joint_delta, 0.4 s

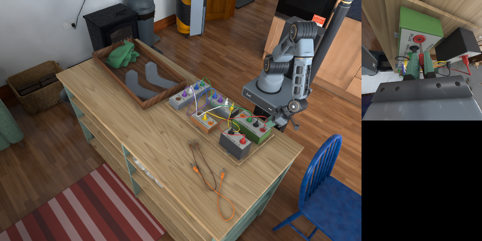R joints -51 21 128 -38 50 139, 328 194 144, 26 -42 -87, 85 52 0, 13. Torso joints 571. Base. Camera 1293 561 1171, -45 -50 -74, -75 66 1

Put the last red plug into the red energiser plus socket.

R494506504484496524487
